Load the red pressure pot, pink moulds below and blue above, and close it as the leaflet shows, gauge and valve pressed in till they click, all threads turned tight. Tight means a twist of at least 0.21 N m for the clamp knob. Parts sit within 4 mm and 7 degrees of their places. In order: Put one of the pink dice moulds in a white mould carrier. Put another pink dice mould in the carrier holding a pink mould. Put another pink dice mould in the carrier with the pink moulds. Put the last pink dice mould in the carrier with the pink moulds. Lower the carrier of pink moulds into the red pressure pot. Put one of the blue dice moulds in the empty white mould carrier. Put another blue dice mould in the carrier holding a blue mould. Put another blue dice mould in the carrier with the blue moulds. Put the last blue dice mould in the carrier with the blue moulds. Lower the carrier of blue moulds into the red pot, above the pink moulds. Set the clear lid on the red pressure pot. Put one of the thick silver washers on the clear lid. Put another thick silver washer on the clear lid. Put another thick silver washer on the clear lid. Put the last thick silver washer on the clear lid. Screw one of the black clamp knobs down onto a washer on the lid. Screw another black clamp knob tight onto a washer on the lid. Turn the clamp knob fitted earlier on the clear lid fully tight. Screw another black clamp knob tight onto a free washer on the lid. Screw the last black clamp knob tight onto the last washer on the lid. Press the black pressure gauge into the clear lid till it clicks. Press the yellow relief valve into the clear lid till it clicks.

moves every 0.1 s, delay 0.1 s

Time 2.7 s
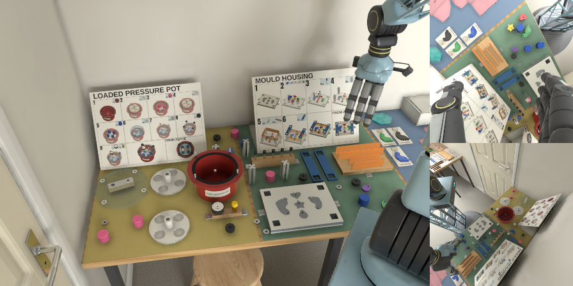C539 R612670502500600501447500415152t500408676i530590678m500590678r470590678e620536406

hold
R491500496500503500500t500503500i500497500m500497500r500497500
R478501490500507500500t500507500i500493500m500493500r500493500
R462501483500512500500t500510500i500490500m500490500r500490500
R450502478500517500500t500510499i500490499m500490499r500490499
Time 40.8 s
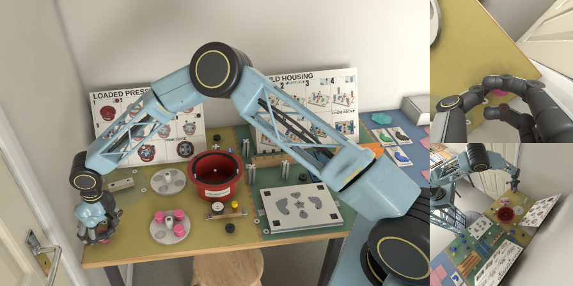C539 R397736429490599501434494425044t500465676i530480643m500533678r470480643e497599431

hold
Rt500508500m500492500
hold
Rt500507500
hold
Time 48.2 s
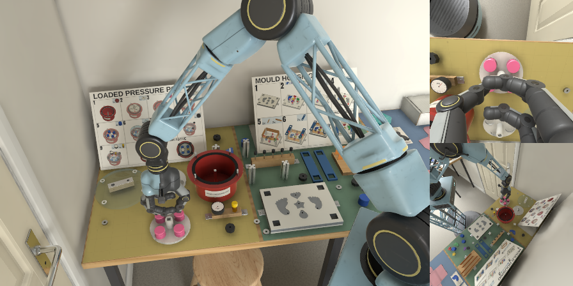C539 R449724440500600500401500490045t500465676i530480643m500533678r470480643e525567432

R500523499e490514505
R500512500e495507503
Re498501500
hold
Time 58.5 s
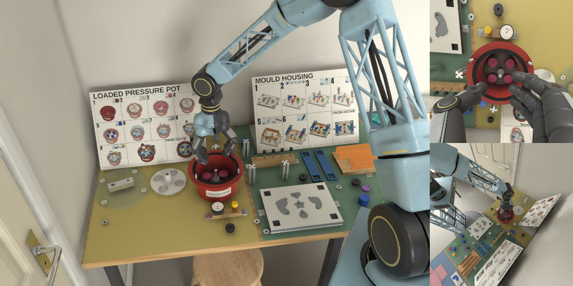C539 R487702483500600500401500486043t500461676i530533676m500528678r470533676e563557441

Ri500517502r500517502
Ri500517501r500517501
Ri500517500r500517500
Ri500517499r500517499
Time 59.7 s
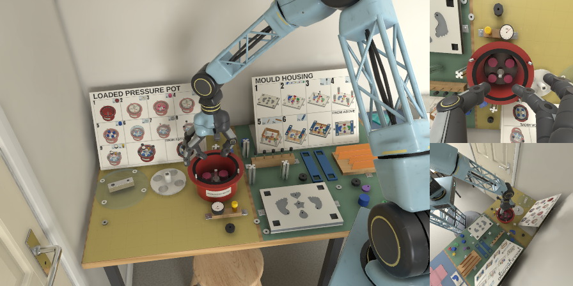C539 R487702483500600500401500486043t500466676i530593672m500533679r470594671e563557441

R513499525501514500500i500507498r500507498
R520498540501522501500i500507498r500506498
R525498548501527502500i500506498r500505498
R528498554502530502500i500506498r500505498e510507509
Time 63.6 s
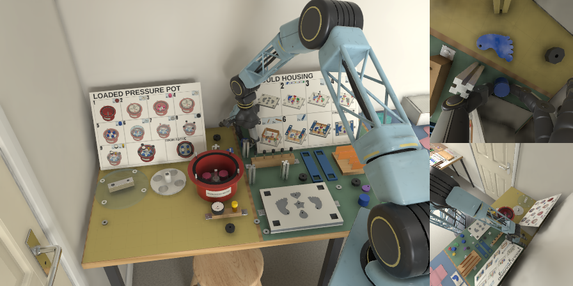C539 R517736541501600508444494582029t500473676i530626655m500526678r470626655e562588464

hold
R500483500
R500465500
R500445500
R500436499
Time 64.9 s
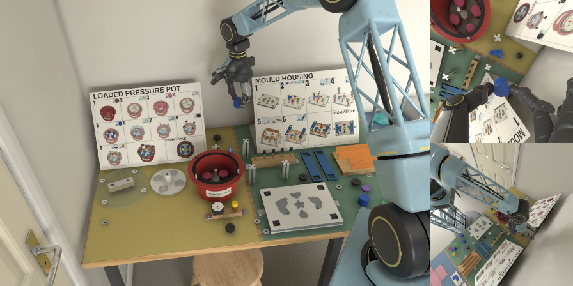C539 R507682532501600509450493586029t500473676i530626655m500525678r470626655e563558442

R447515455500511500500e467499487
R446515454500511499500e465501486
R446515454500510500500
R447516455500510500500
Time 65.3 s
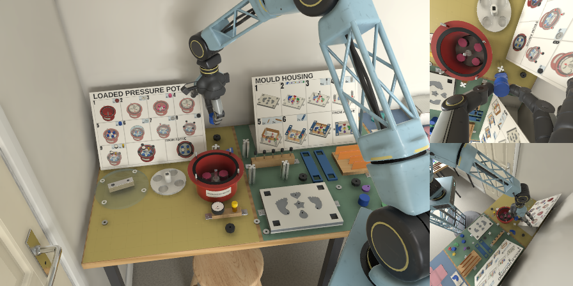C539 R484687514503600508465494593029t500473676i530626655m500525678r470626655e549557436

R447516456500510500500
R448519457500510500500
R456532463500509500500
R467548472500507501500e467524501
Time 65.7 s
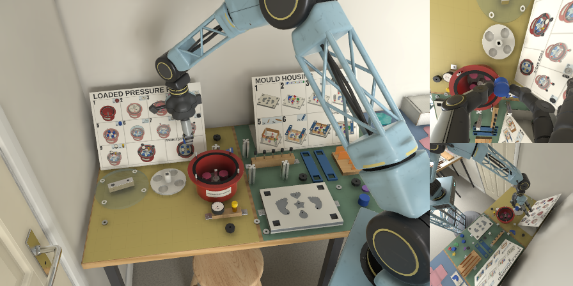C539 R459696493504600507481494598029t500473676i530626655m500525678r470626655e528562429

R481559484e473530510
R493561494500501500500e478532514
R500551499
R501536501500500501500
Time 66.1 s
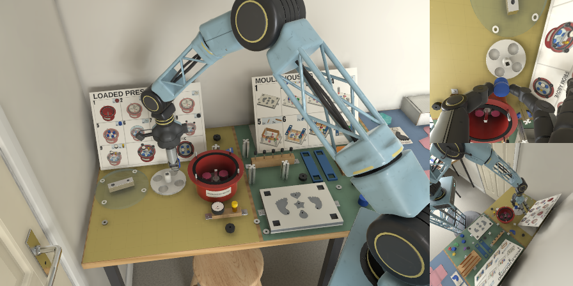C539 R452717488505600507485494599029t500473676i530626655m500525678r470626655e520572433

R501518501
hold
hold
hold
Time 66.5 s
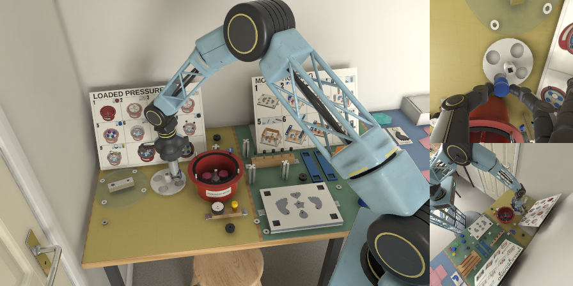C539 R452727488504600507486494599029t500473676i530626655m500525678r470626655e517577436

hold
R501504500
R502508500
R502512500
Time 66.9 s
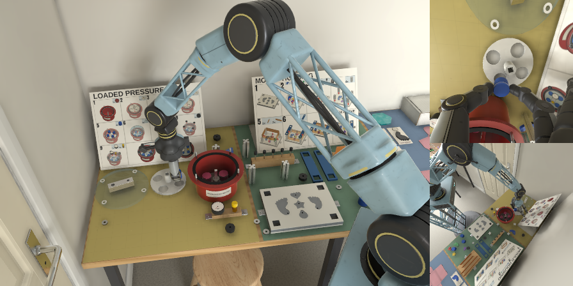C539 R452728488504600507485494599029t500473676i530626655m500525678r470626655e517577436

R501513500
R501512500
R500509500
R500508500
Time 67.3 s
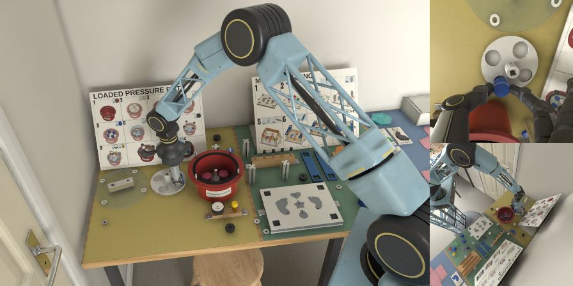C539 R453733488504600507485494599029t500473676i530626655m500525678r470626655e516580437

R500508499
hold
R500501500
hold
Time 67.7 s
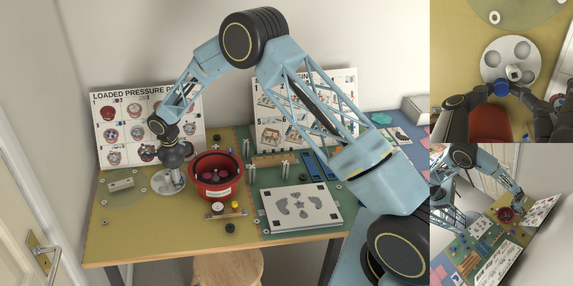C539 R453735488504600507485494599029t500473676i530626655m500525678r470626655e515582437

R500500500
Rt500491500m500507500
Rt500486500m500508500
Rt500486499
Rt500492499m500506500
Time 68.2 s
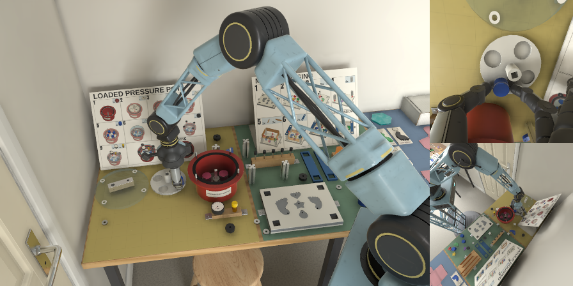C539 R453735488504600507485494599043t500465676i530626655m500531678r470626655e515582437

Rt500501500m500501500
Rt500505500
hold
hold
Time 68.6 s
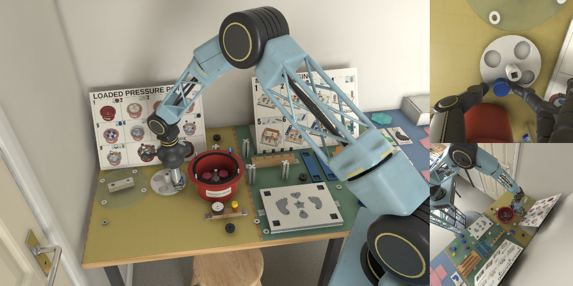C539 R453735488504600507485494599046t500463676i530626655m500533678r470626655e515582437

hold
hold
R500488500
R500474500
R500458500
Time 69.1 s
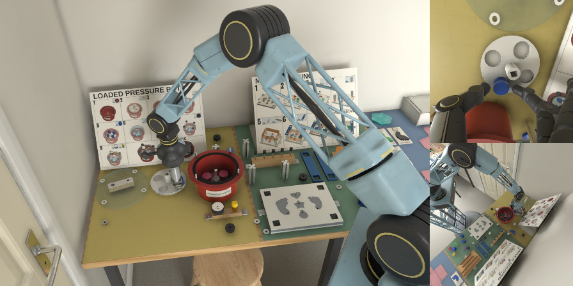C539 R453732488504600507485494599045t500464676i530626655m500533678r470626655e515581437

R500451500e516472489
R500449500e517473489
R501452500e516476490
R500462500e512482491
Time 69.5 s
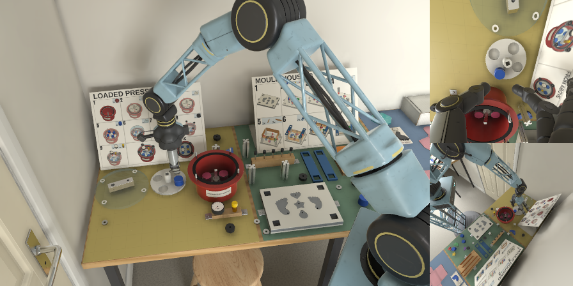C539 R453710488504600507485493599045t500465676i530626655m500533678r470626655e523567431

R500473500e507488494
R499487500e503495497
Re501499500
hold
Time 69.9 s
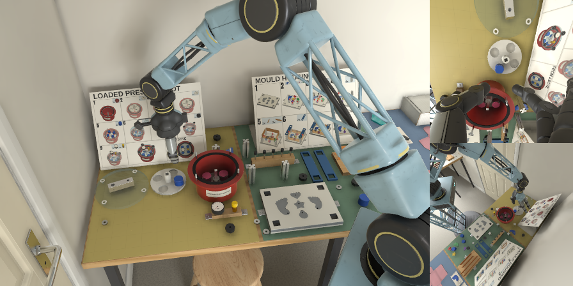C539 R453703488504600507485494599045t500465676i530626655m500533678r470626655e525564429

R500500500
Ri500494506r500493506
Ri500488510r500488510
Ri500488510r500488510
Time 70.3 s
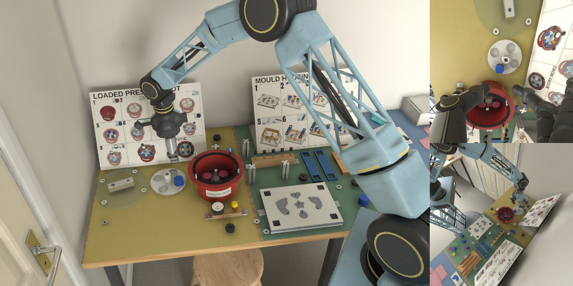C539 R453703488504600507485494599045t500465676i530624658m500533678r470623658e525564429

Ri500489509r500487509
Ri500487509r500487509
Ri500487508r500486508
Ri500486508r500486508
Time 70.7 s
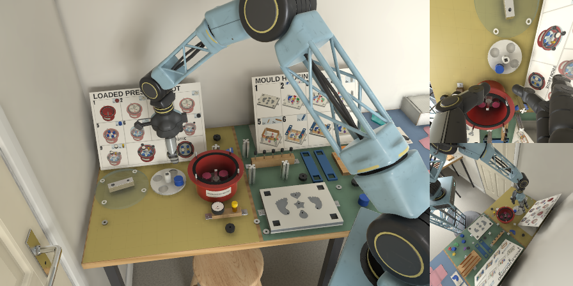C539 R453703488504600507485494599045t500465676i530603674m500533678r470605672e525564429

Ri500486507r500486507
Ri500486506r500486506
Ri500485506r500485506
Ri500485505r500485505
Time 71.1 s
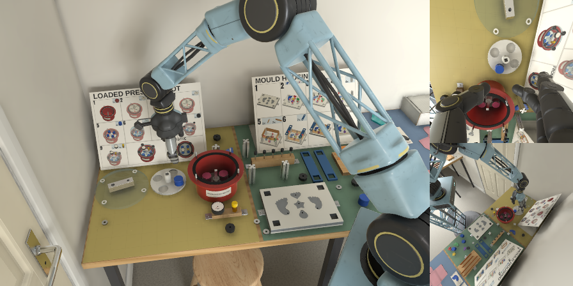C539 R453703488504600507485494599045t500465676i530579685m500533678r470588680e525564429

Ri500485504r500485504
Ri500485504r500485504
R502499500i500485503r500485503
R511492498500498500500i500484502r500485502
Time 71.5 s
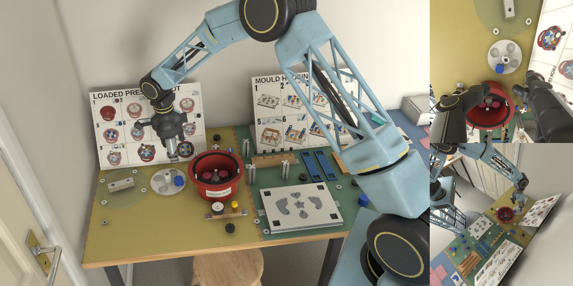C539 R453703488504600507485494599045t500465676i530561690m500533678r470572684e525564429

R523486495500495500500i500484502r500485502
R541489492500490501500i500484501r500485501
R556499489500486502500i500486500r500485501
R565504487499484502500i500491500r500485500e546474499
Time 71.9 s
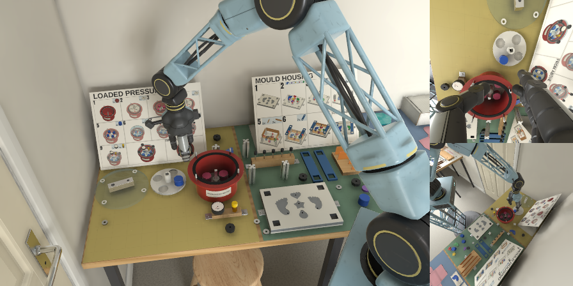C539 R468700484502600508473493596045t500465676i530539692m500533678r470551686e536554426

R567504486498483501500i500492499r500485499e547477499
R567504486498483501500i500493499r500485499e547479498
R567504486498483501500i500493499r500485498e546482497
R566504487499483501500i500493499r500485498e545484497
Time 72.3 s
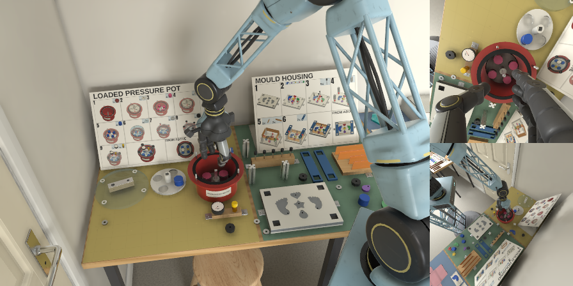C539 R492701479498600507453493588045t500465676i530531691m500533678r470535686e551547425

R565504487499484501500i500493499r500485497e537485492
R562504487498485501500i500494498r500485496e527486487
R560504487498485501500i500495499r500486496e520487485
R559504488498485500500i500495498r500486495e518489486
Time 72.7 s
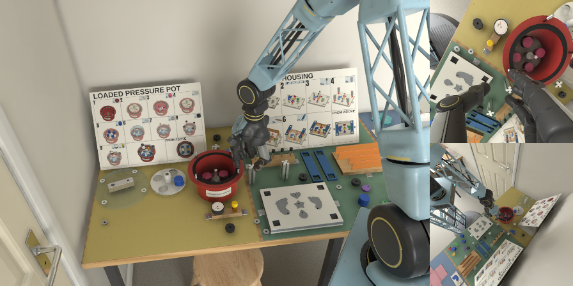C539 R519703473495600505433493574045t500465676i530522689m500533678r470517682e567540421

R559504488498485500500i500494498r500486495e518491488
R558503488498485500500r500486494e519492490
R558503488498485500500i500495498r500488494e518493492
R558503489498485500500i500495498r500492495e517494493
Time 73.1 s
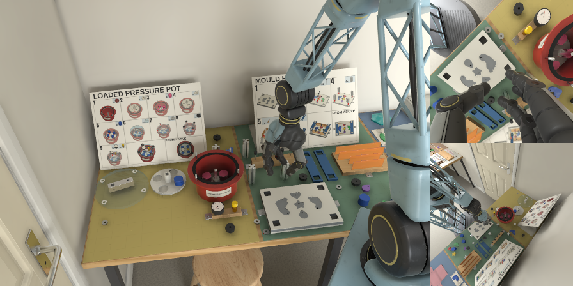C539 R544704468493600502419493558045t500465676i530517687m500533678r470500676e575536416

R557504489499485501500i500495498r500494496e516496494
R557504488499485501500i500495498r500496496e515497495
R557504488498485500500i500496498r500496496e513498497
R556504489498485499500i500496498r500497496e515500499
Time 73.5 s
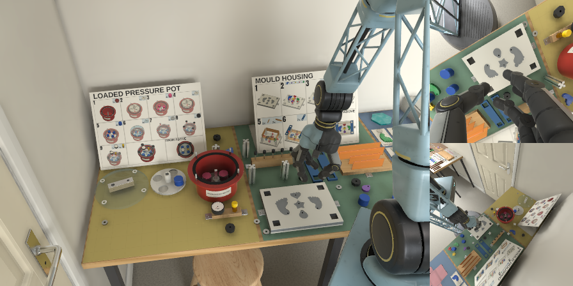C539 R568706462491600498409493540045t500465676i530511685m500533678r470493670e583534413

R556504489498485499500i500497498r500497496e522500500
R558504488498485500500i500497498r500497496e528501501
R559505488498485500500i500497497r500497496e531503502
R557510489499485500500i500497497r500497496
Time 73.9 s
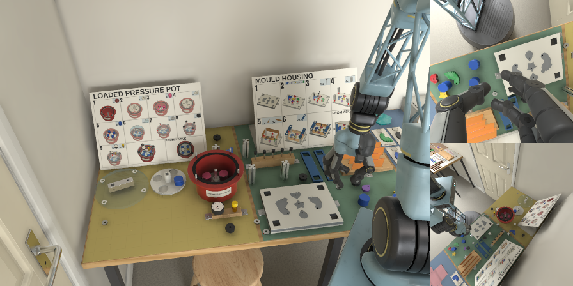C539 R592708457492599494402493519045t500465676i530506682m500533678r470489665e593534413

R549516490499487499500i500496497r500497496
R530523494499492499500i500495497r500498496
R512523498i500495497r500498496
R502515500500499499500i500496497r500498496
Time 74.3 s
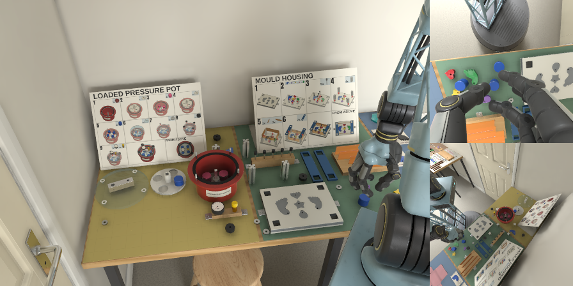C539 R609716454493599492400493504045t500465676i530500678m500533678r470485659e607539419

Ri500497497r500498496
Ri500497497r500498496
Ri500497497r500498496
Ri500497497r500498496
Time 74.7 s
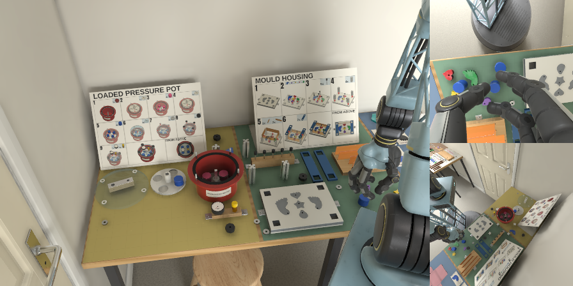C539 R609718454493599492400494504044t500465675i530497674m500533678r470483655e607540420

Ri500497497r500498496
Ri500497497r500499496
Ri500497497r500499496
Ri500497497r500499496
R500502497i500497497r500499496
R499513489i500498497r500499496
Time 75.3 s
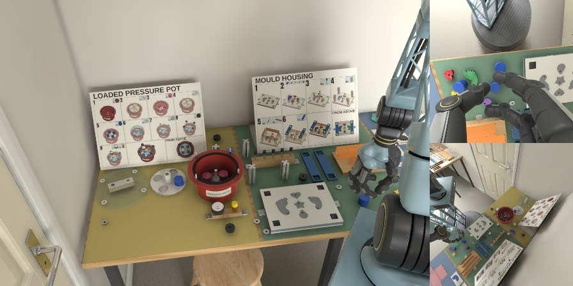C539 R609718454494599492400494504044t500465675i530491669m500533678r470480647e607540420

R499524482i500498496r500499496
R499531482i500498497
R500532485i500498496r500500499
R500530491i500498496
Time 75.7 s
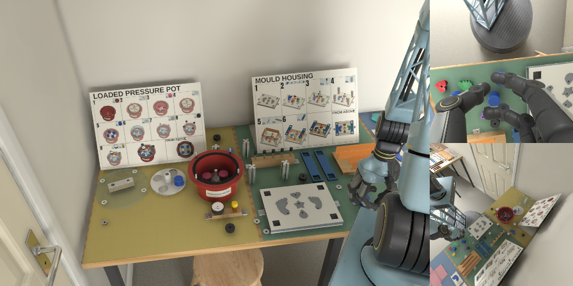C539 R609730447493599492400494504044t500465675i530488664m500533678r470479643e611547429

R500525497i500498496
R500514499i500498496
Ri500498496
R500499500i500498496
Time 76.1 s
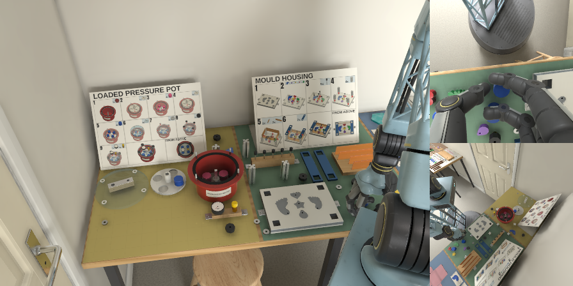C539 R609736446493599492400494504044t500465676i530485659m500533678r470479643e614553436

Ri500498496
Ri500498496
Ri500498496
Rt500508500i500498495m500492500
hold
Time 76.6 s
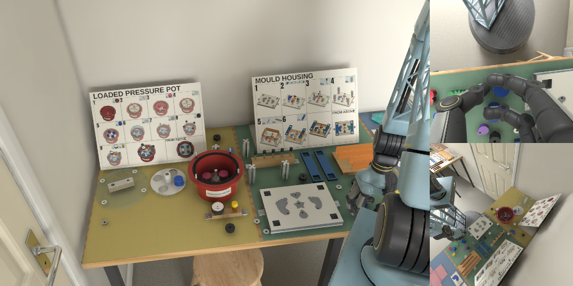C539 R609736446493599492400494504044t500465676i530483653m500533678r470479643e613553435

Ri500498495m500493500
Ri500499495
Rt500503501i500499496m500497500
Rt500505500i500499495m500496499
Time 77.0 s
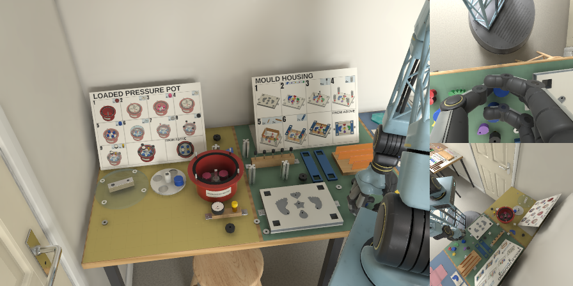C539 R609736446493599492400494504031t500472676i530480646m500526678r470479643e613553435

Rt500507500i500499497m500494499
Rt500508499m500493498
Rm500491498
Rt500507497m500490497
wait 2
R500497500
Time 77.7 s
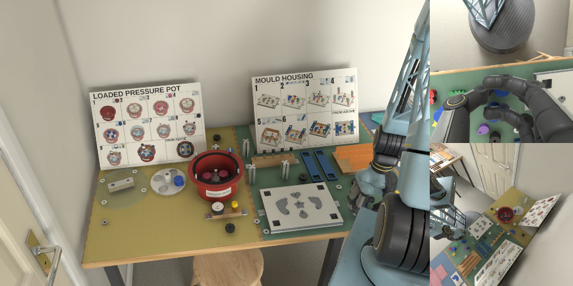C539 R609736446494599492400494504029t500474676i530480643m500527679r470479643e613553435

R500484500
R499468500
R496455500
R493450501
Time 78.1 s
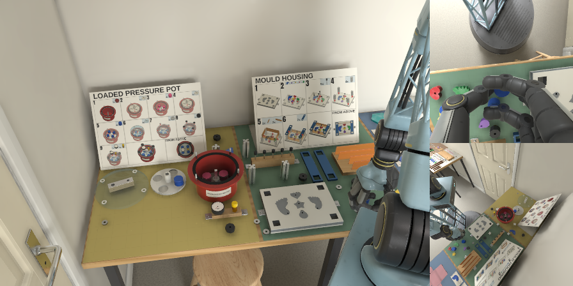C539 R609727446494599492400494504029t500474676i530480643m500527679r470479643e610543424

R480453507499499500500e470468458
R461461513499497500500
R444473519499495500500
R436485522500495500500
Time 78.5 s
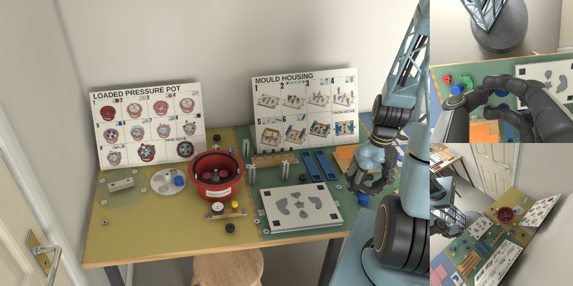C539 R601711449494599492400494502029t500474676i530480643m500526679r470479643e600534412

R434493523500495500500
R433496523500495501500
R433496522500495501500
R434495522500495501500
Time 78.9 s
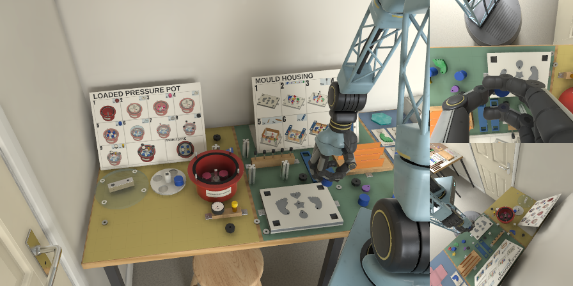C539 R573706458495600491400495495029t500474676i530480643m500527679r470479643e585534413

R433495522500495501500
R433495522500495501500
R433495523500495501500
R433495523500495501500
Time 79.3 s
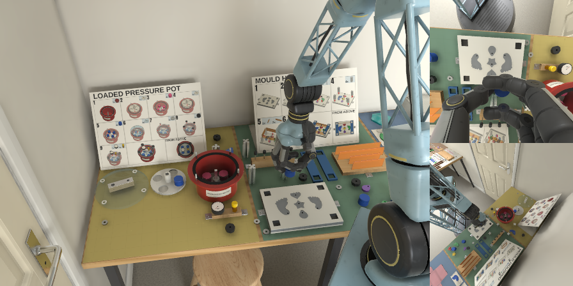C539 R542703469496599490401494487029t500474676i530480643m500526679r470479643e569538419

R434495522500495500500
R434495522501495500500
R434495522501495501500
R434495522501495501500
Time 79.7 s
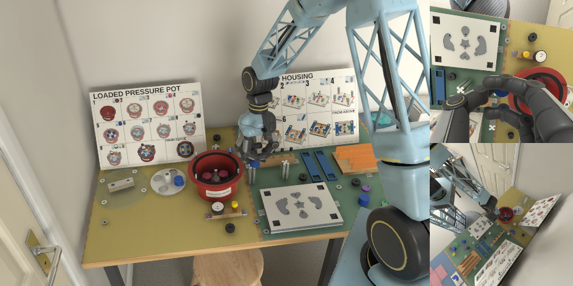C539 R517702477497599490402495480029t500474676i530480643m500526679r470479643e559543423

R434495523500495501500
R433495522500494501500
R433495522501495501500
R434495522501495501500
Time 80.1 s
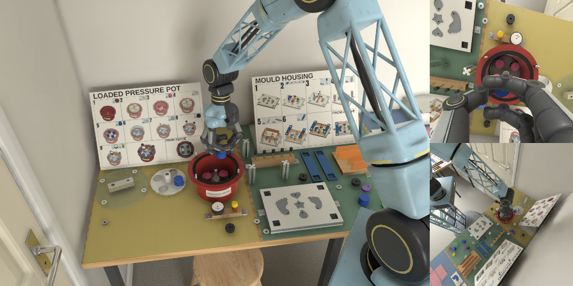C539 R486699488497599489404494472029t500474676i530480643m500526679r470480643e543555431

R434495522501495500500
R434497523500495500500
R438508521500495501500
R447527517501496501500
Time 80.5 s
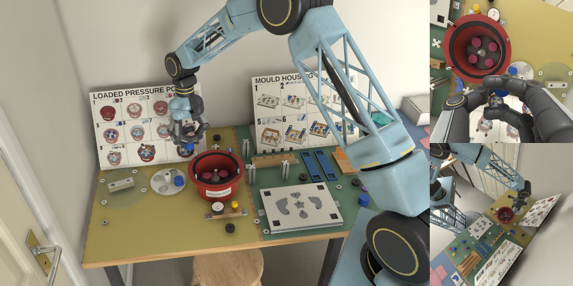C539 R462697497498599489406495466029t500474676i530480643m500526679r470480643e532565436

R464546512501497501500
R482558506e477540513
R497556502
R502544500
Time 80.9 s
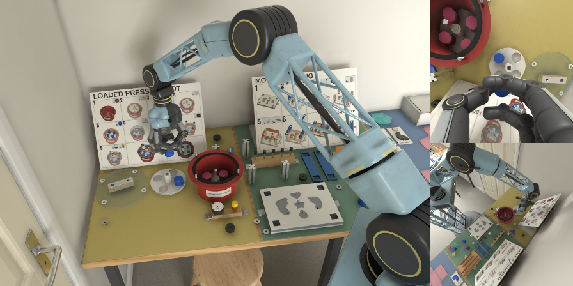C539 R445717502499599489408495461029t500474676i530480643m500527679r470480643e518588444

R502528500
R501512500
hold
hold
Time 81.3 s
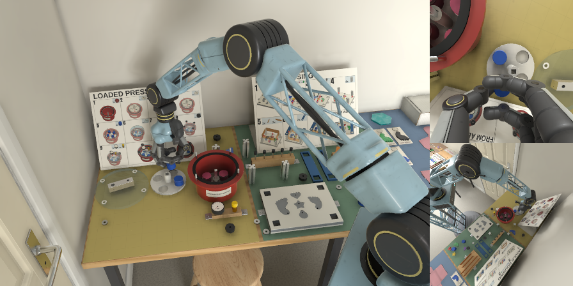C539 R445727502498599489408494462029t500474676i530480643m500527679r470480643e517591445

hold
R502504500
R504508500
R503512501
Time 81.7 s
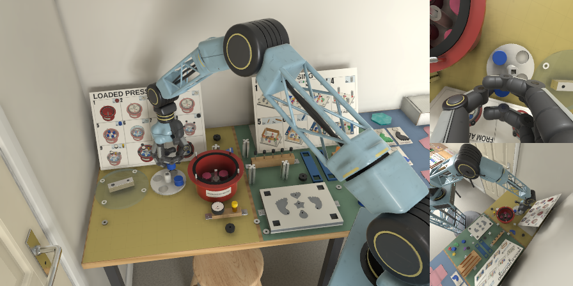C539 R446727502498599490408494462029t500474676i530480643m500527679r470480643e517591445

R501513501
R500511500
R500508500
R500507500
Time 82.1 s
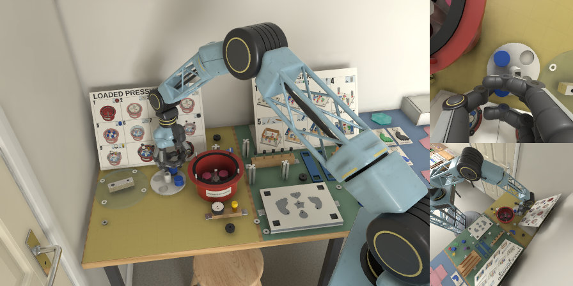C539 R446733502498599489408494462029t500474676i530480643m500527679r470480643e516595447

R500508500
R500506500
hold
hold
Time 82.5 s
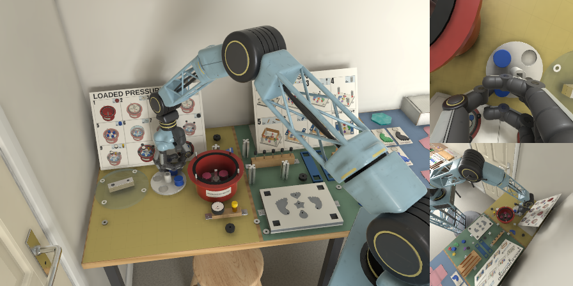C539 R446735502498599489408494462029t500474676i530480643m500526679r470480643e516596447

Rt500491500m500505500
Rt500486500m500509500
Rt500486499m500509500
Rt500491500m500505500
